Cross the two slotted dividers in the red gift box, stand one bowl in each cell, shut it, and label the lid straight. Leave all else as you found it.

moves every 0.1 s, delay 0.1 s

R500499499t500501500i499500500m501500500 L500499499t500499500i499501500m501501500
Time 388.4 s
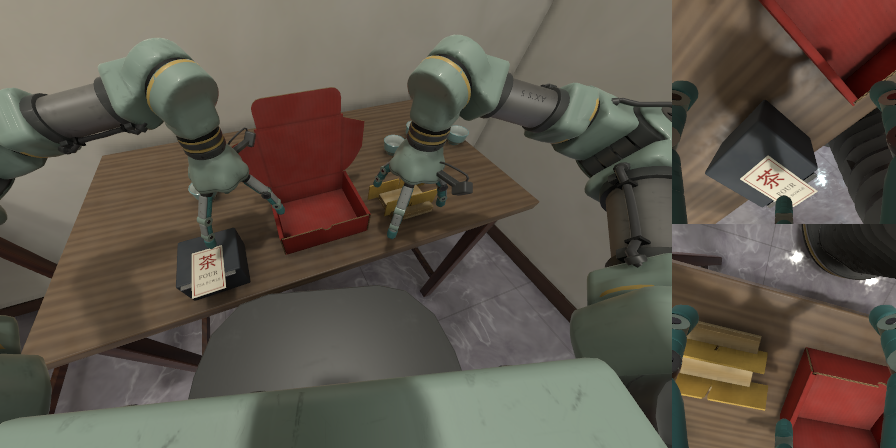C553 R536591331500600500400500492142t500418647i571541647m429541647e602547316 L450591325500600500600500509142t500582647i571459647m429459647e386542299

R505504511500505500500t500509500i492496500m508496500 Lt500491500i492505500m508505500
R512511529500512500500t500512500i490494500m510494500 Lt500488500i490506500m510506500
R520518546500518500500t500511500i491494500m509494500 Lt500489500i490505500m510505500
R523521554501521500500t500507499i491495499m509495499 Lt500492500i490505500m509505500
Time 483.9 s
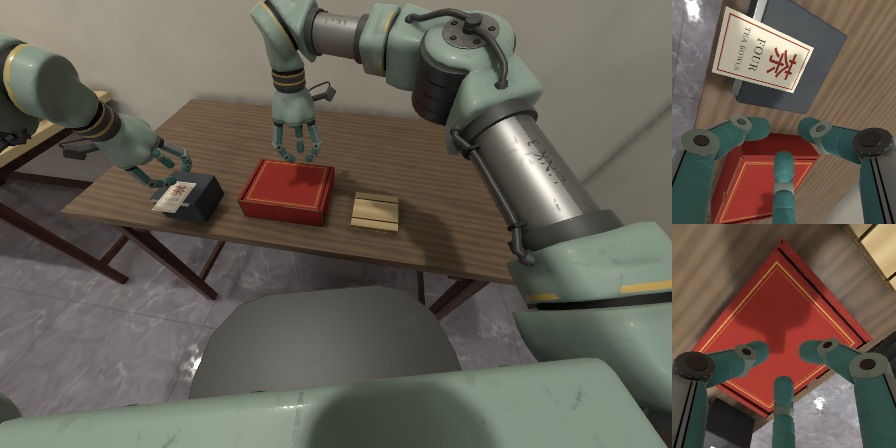C553 R479585366500600500507500400030t500477647i520512647m480511647e537527325 L408586346506589546428472564028t500522646i519489647m481489646e363556267

L471533458517493493500
L472534459517494493500
L474531461516494494500
L484521472512496496500
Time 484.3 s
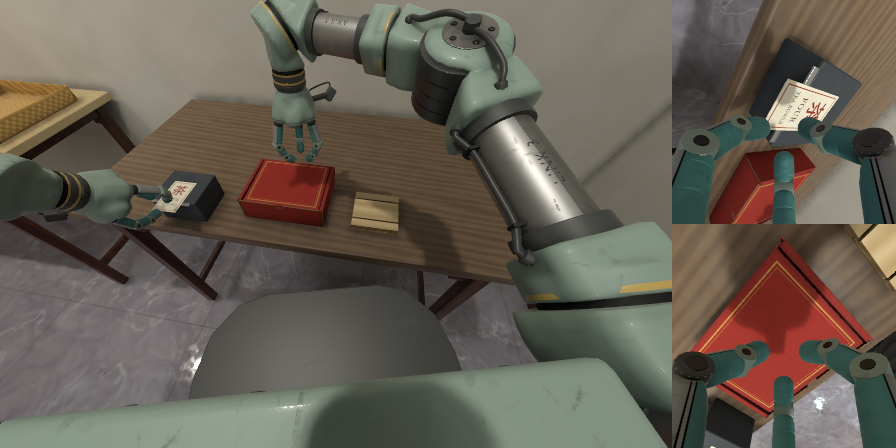C553 R479585367500600500507500400030t500477647i520512647m480511647e537527325 L398598332508577563421467551028t500522646i519489647m481489646e355555236

hold
R501499499 L500501497502500499500
L501499501
hold
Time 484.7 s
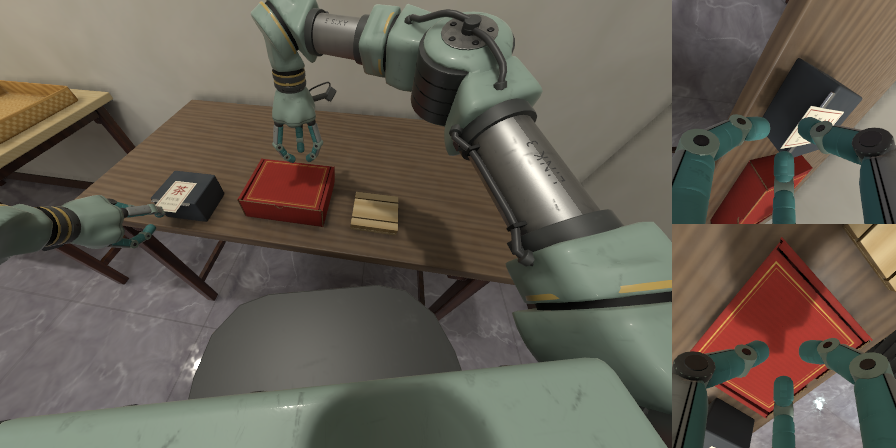C553 R479585367500600500507500400030t500477647i520512647m480511647e536527325 L396600329509573568419466548028t500522646i519489647m481489646e354551229

L501499501
L503503511500501500500
L505507522500502500500
L506507526
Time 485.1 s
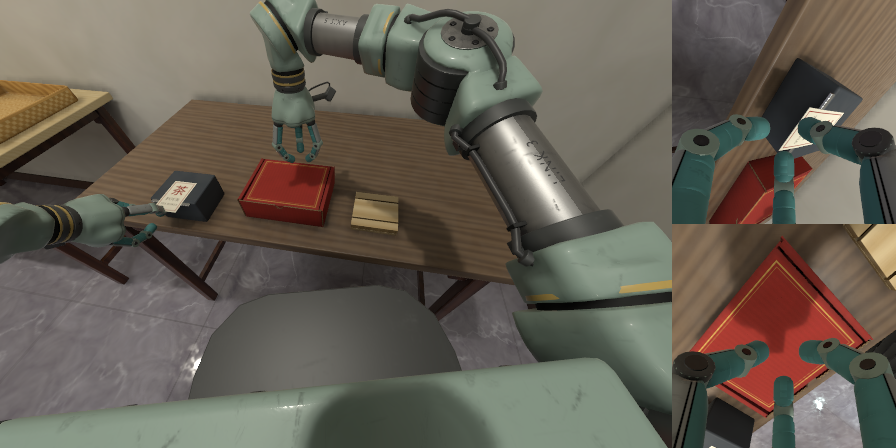C553 R479585367500600500507500400030t500477647i520512647m480511647e536527326 L397602332510573567419466549028t500522646i519489647m481489646e355554233

L505504523
L504500515
L503499510
L502499506
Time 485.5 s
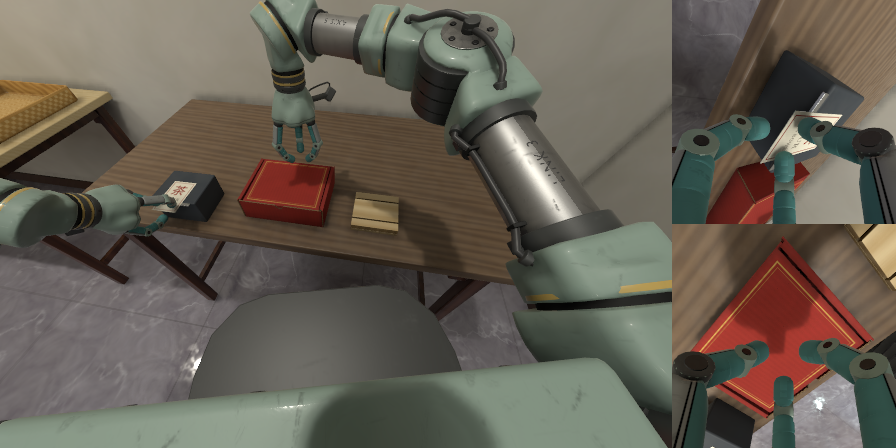C553 R479585366500600500507500400030t500477647i520512647m480511647e536527325 L398603339510573567420466549028t500522646i519489647m481490646e355559239

L501499504t500496500i496502500m503501500
L501499503i496503500m504502500
Lt500496500i496503500
Lt500496500i495503500m504502500
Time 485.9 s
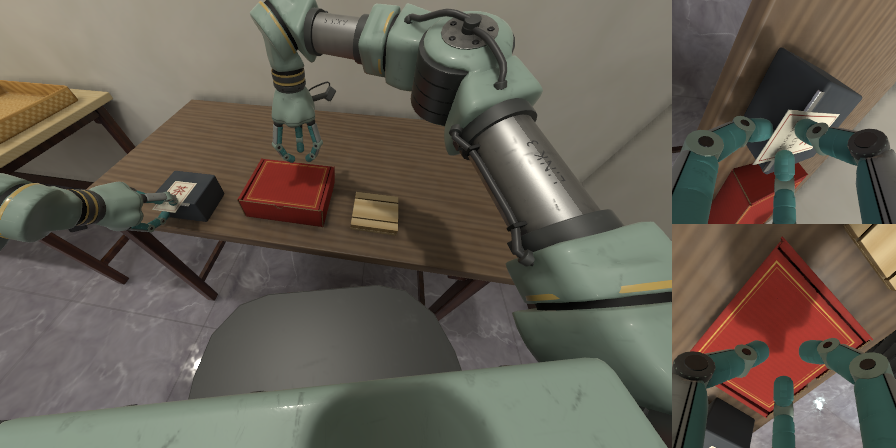C553 R479585367500600500507500400030t500477647i520512647m480511647e536527325 L398603341510573567420466549021t500518646i516491647m483491646e356560240

L501500500t500496500i495503500m505502500
Lt500496500i495503500
Lt500495500i499500499m506502500
Lt500494500m507502500
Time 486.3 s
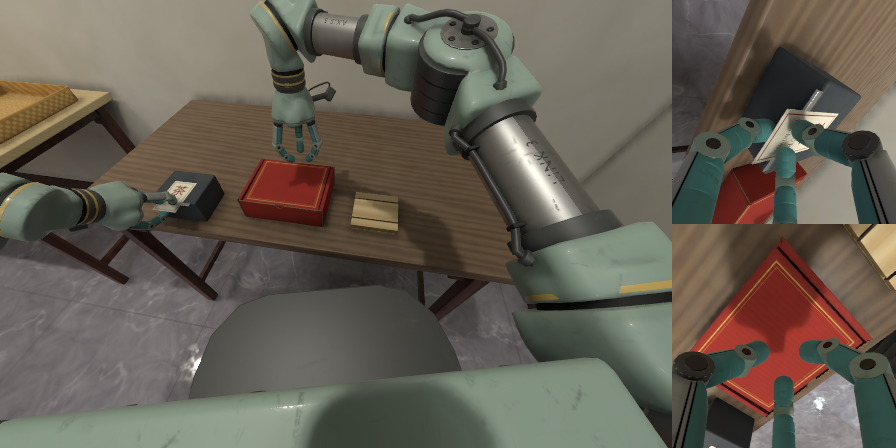C553 R479585367500600500507500400030t500477647i520512647m480511647e536527326 L398603341510573568420466549016t500515647i514492648m485493648e356560241

R504499500 Lt500494499m507502499
R519500504500503500500 L501501499t500493499m508503499
R536500509500506500500 L501499498t500493499m508503498
R550500513500509500500 L501494493498500500500t500493499m508503498
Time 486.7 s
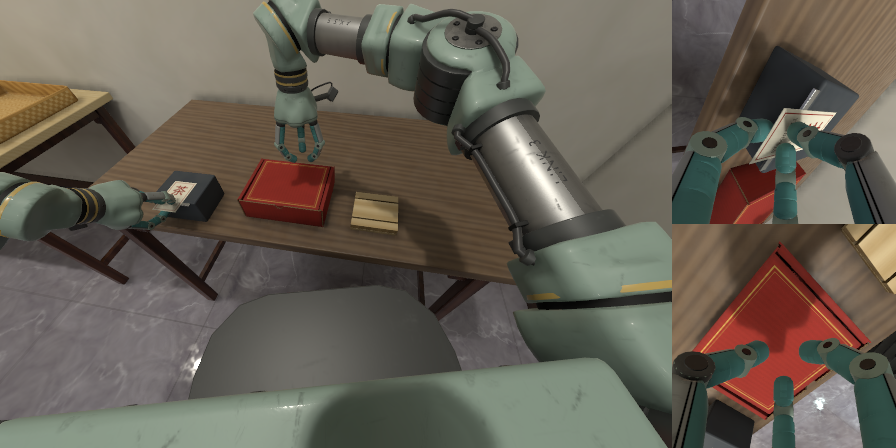C553 R484585368500600500504500400030t500477647i520512647m480511647e541527326 L398602341510572568420465549012t500511648i515490648m488495649e356560241

R555500513500510501500 L500489488497500500500t500496498i496503498m506502497
R555500513500510501500 L499483483496500500500t500494496i492505496m508503495
R551499511500509500500 L499478481496500500500t500493495i490506494m511505493
R535498506500506500500 L499469484497500501500i493504496m509505495
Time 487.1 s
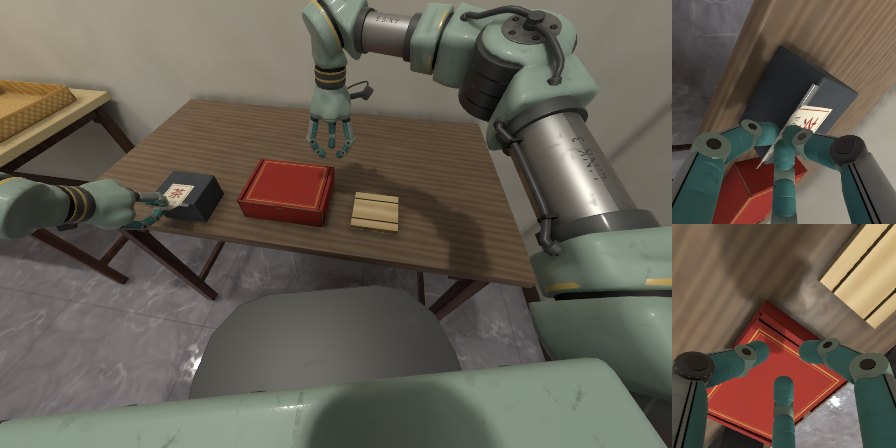C553 R502586373500600500493500400030t500477647i520512647m480511647e556527327 L397598336510575565420467550000t500507646i509495645m494496646e355557237

R518499503 L501464489497500501500t500495498i496502498m507504496
L505460494497500501500
L515459499
L533463507499500500500
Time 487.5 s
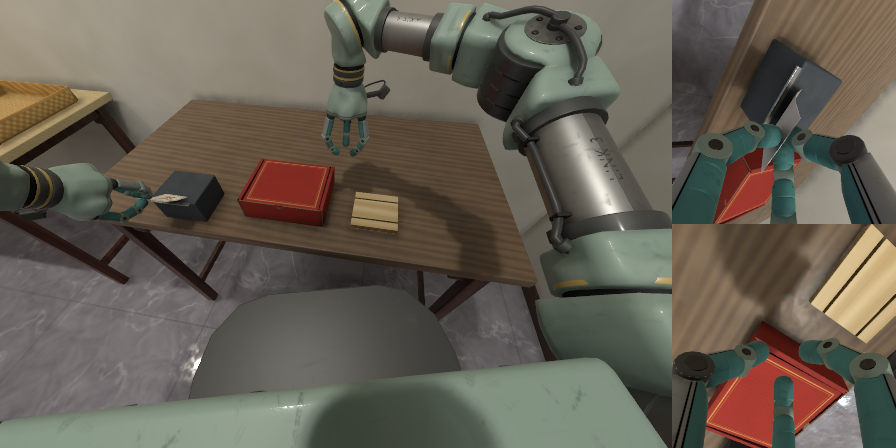C553 R506586374500600500490500400030t500477647i520512647m480511647e559527327 L398585334509577563420468551000t500506646i509495645m494496646e355555240

L550468513e512508561
L559477517501499500500
L559484517
L560490517501498500500
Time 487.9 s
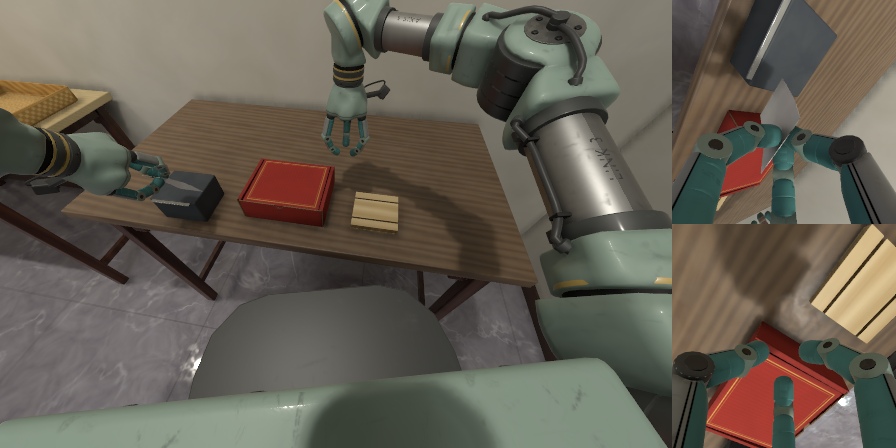C553 R506586374500600500490500400030t500477647i520512647m480511647e559527327 L416576339509577563420468551000t500506646i509495645m494496646e360557261

L561492517502498499500
L564493518
L563493518502499500500
L560494517501499500500e541489555
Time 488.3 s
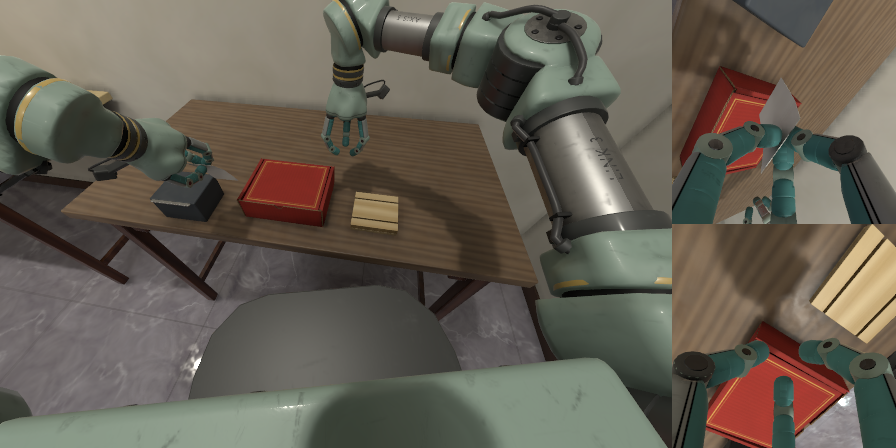C553 R506586374500600500490500400030t500477647i520512647m480511647e559527327 L437574345508576565419468548000t500506646i509495645m494496646e372556284

L556497516502499500500e540482546
Re497503501 L559506516e541477542
L560513517502499500500e542475538
L545513512501499500500e535481528
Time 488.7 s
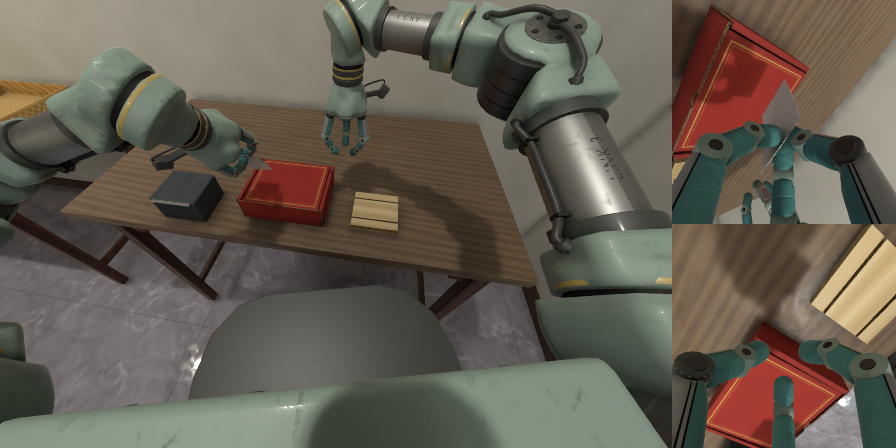C553 R506586374500600500490500400030t500477647i520512647m480511647e559527327 L457576352507575566418467547000t500506646i509495645m494496646e387548299

L524507506t500495497i495503498m507505496
Lt500494497i494504497m509506495
Lt500496497i496502498m506504496
hold
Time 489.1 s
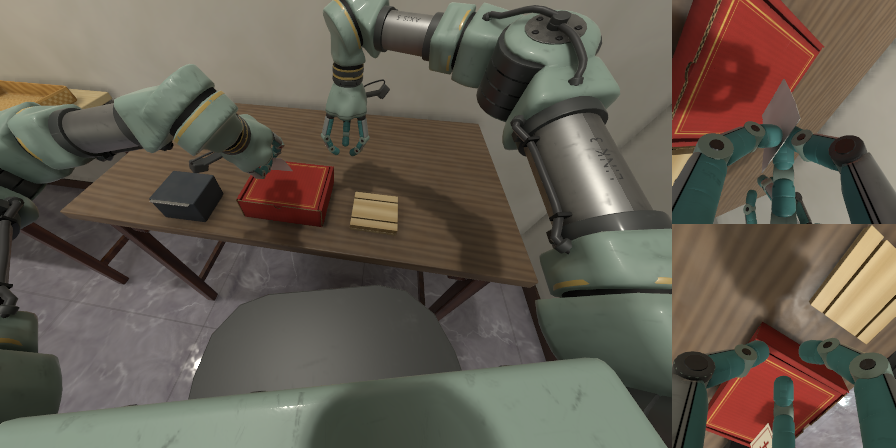C553 R506586374500600500490500400030t500477647i520512647m480511647e559527326 L463578353507574566418466546000t500506646i509495645m494496646e391545303

hold
hold
L500499500
R500499499
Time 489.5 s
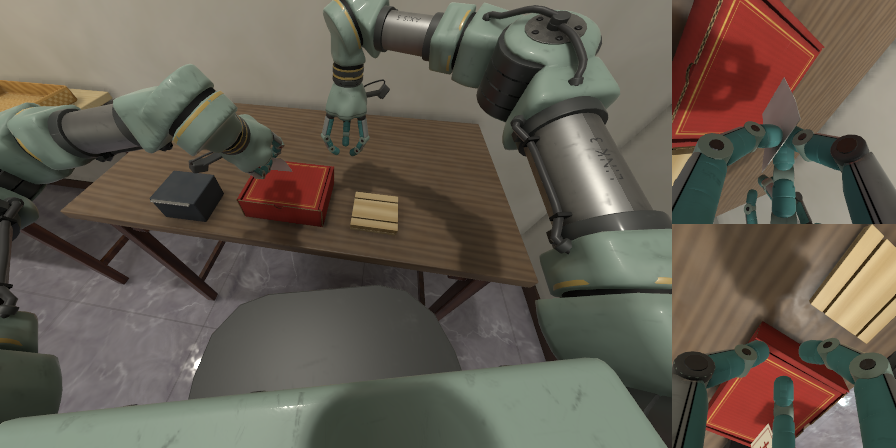C553 R506586374500600500490500400030t500477647i520512647m480511647e559527326 L463578353507574566418466546000t500507645i508495645m494496646e391545303

hold
hold
hold
hold
B501504499
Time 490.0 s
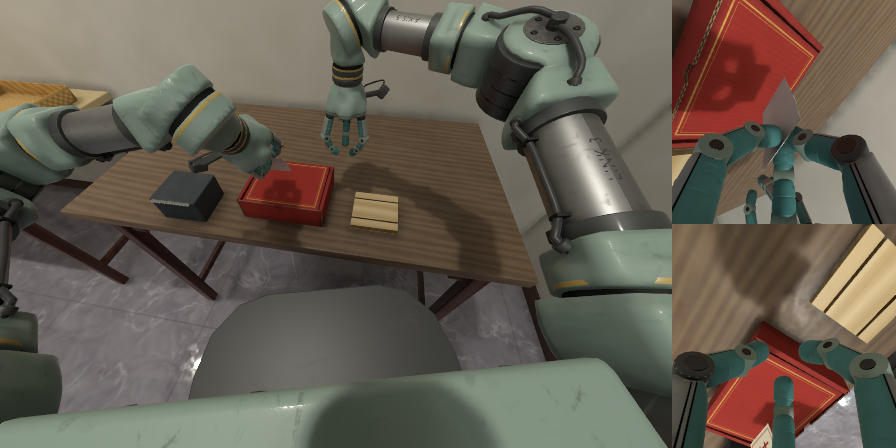C553 R506586374500600500490500400030t500477647i520512647m480511647e559527327 L463578353507574566418467546000t500507645i508495645m494496646e391545302

B503514497
B505529494
B508543490
B511554488
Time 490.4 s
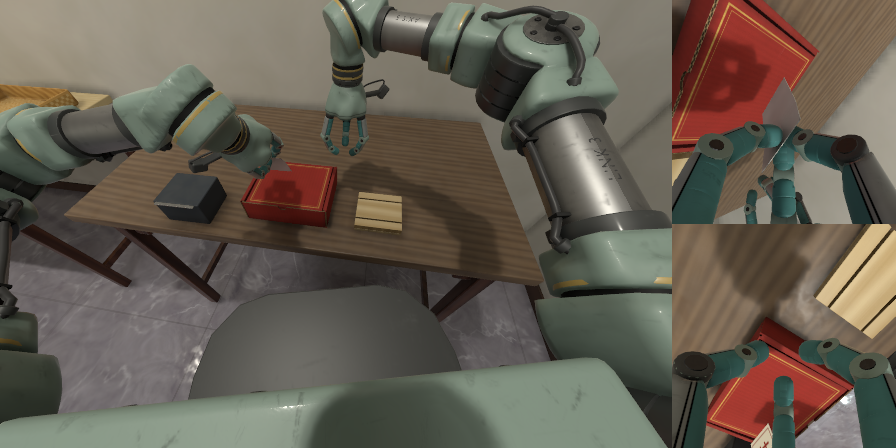C553 R505586374499600500490500400030t500477647i520512647m480511647e556527327 L462578354506575566418466546000t500507645i508495645m494496646e388546302

B513561486
B512563486
B512559486
B510551488
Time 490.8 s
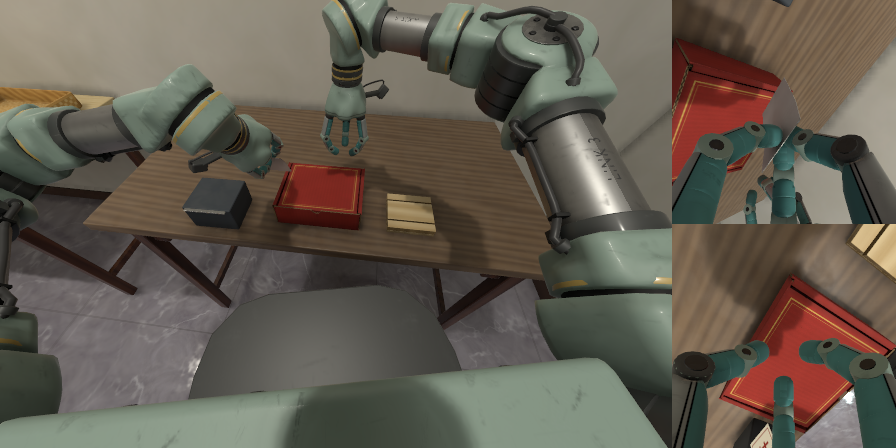C553 R506586374500600500490500400030t500477647i520512647m480511647e560527326 L463578354507575566418467546000t500507645i508495645m494496646e392545302

B508539491
L505498499 B504525495
hold
hold
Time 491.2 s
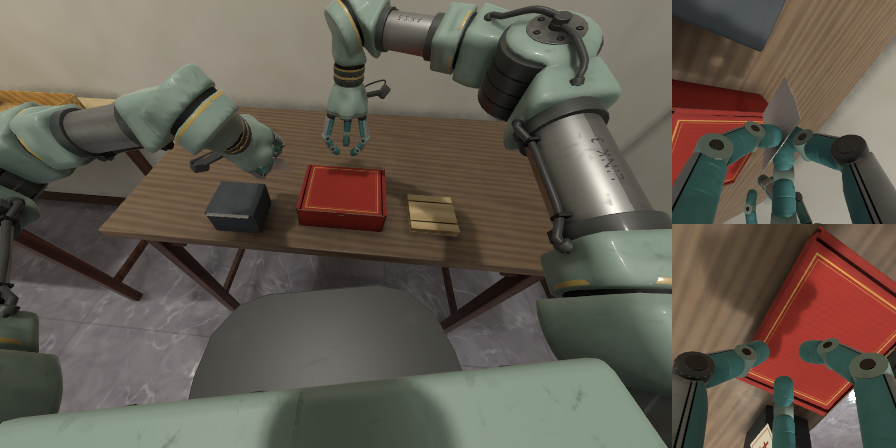C553 R507586374500600500490500400030t500477647i520512647m480511647e561527326 L464578353507574566418467546000t500507645i508495645m494496646e394545303

hold
hold
hold
hold
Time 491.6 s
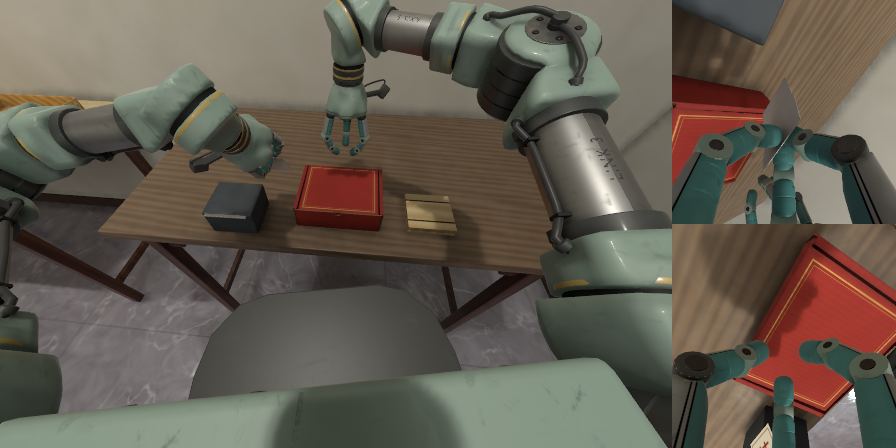C553 R505586374499600500490500400030t500477647i520512647m480511647e558527327 L463578354507574566418466546000t500507645i508495645m494496646e391545303

hold
hold
hold
L522501501e517489511
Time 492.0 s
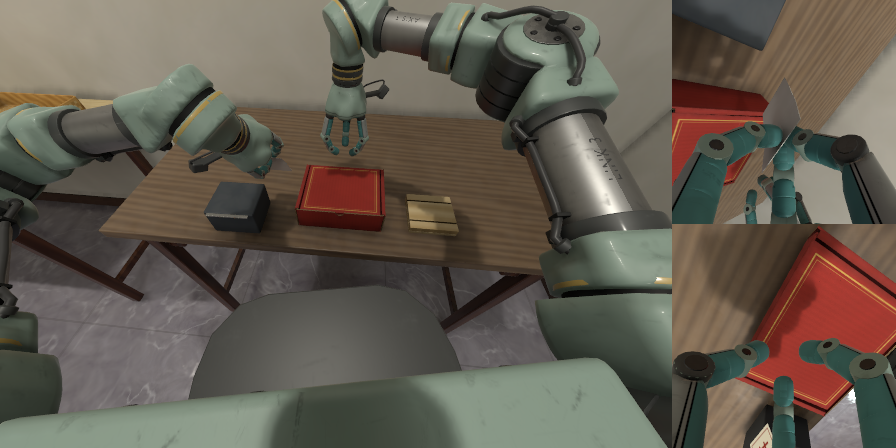C553 R506586374500600500490500400030t500477647i520512647m480511647e559527327 L463578354507574566418467546000t500507645i508495645m494496646e391545302

L542504503e535478521
L560506505e552469528
L563507505e559473527
L563507505e561478524
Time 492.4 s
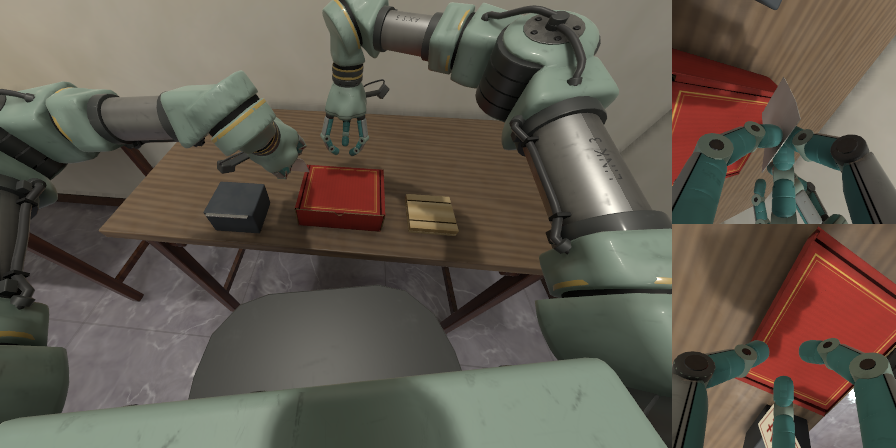C553 R506585374500600500490500400030t500477647i520512647m480511647e559527326 L479580355507574566418466546000t500507645i508495645m494496646e406536310

L562506504e562481520
L561506504e561485516
L557507504e559488512
L540504503e541493507
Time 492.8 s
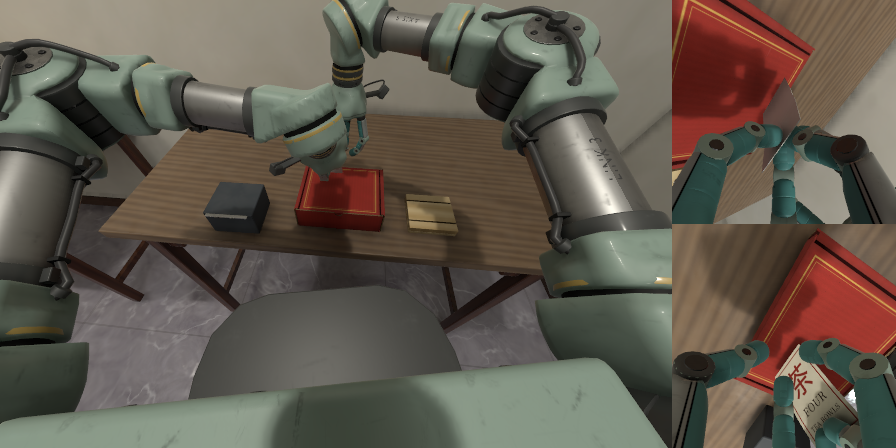C553 R506586374500600500490500400030t500477647i520512647m480511647e558527326 L500583357506575566418466546000t500507645i508495645m494496646e427530316

L520501501e521497503
Lt500495498i496502498m507504496e504499500
L499499498i497502498
hold
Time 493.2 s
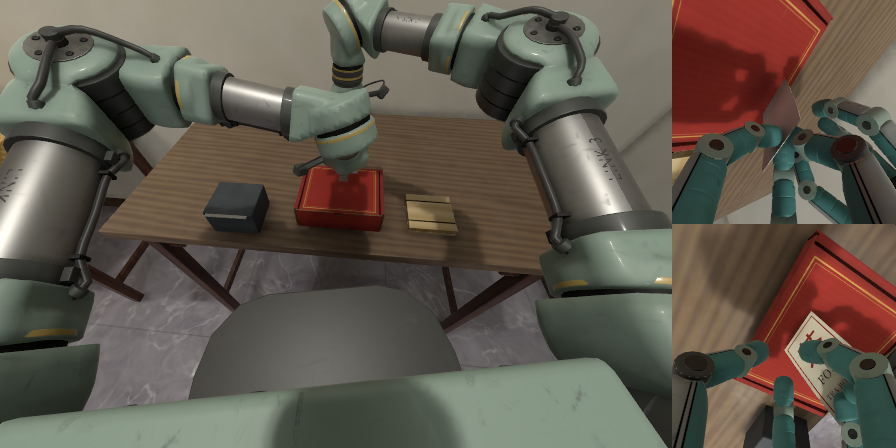C553 R506586374500600500490500400030t500477647i520512647m480511647e558527326 L506583358507574566418466546000t500507646i509495645m494496646e433528317

hold
R500503498 L494499497
R500508498 L489501495501499500500
R499512497 L488508495
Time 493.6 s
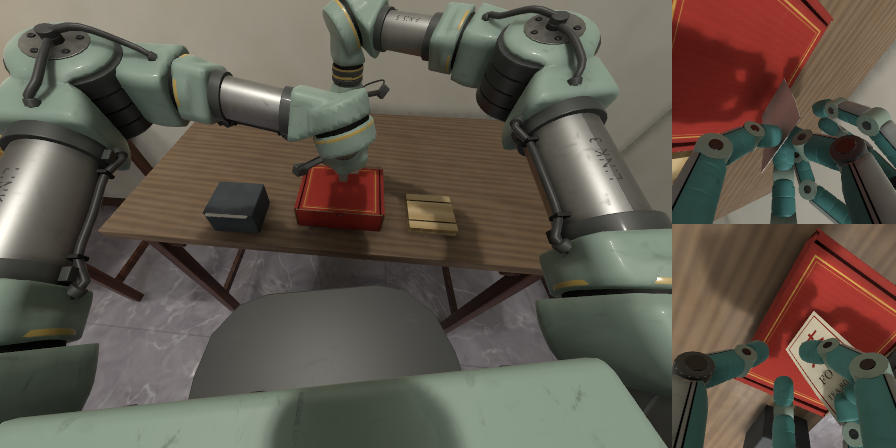C553 R505587374500600500490500400030t500477647i520512647m480511647e558528327 L504583357507574567418466546000t500507646i509495645m494496646e431528316

R499513497 L493514496
R499512497 L498517494
R500513497500501500500 L499517491e501507502
R500516497 L500516488e503501501
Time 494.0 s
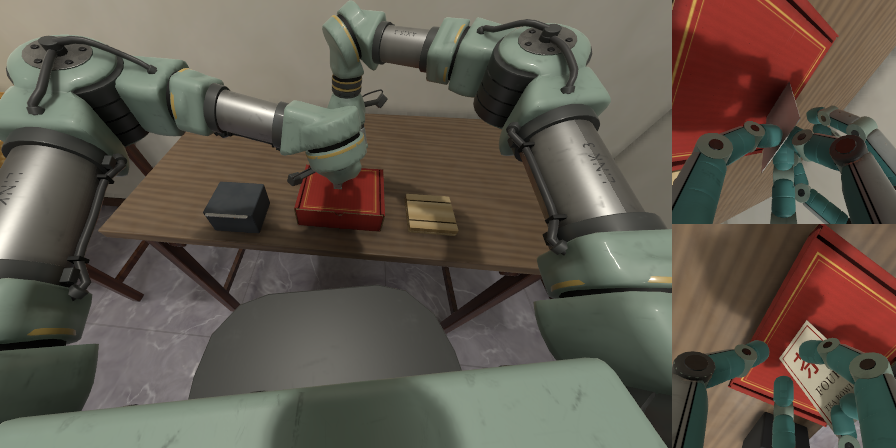C553 R505592373500600500490500401030t500477647i520512647m480511647e559531327 L502589355506574567417466545000t500507646i509495645m494496646e430531317

R500519497 L499516487e503501501
R499522496 L499516487e502506502
R500522497 L499517488e501511503
R500519497 L499517490e501513503
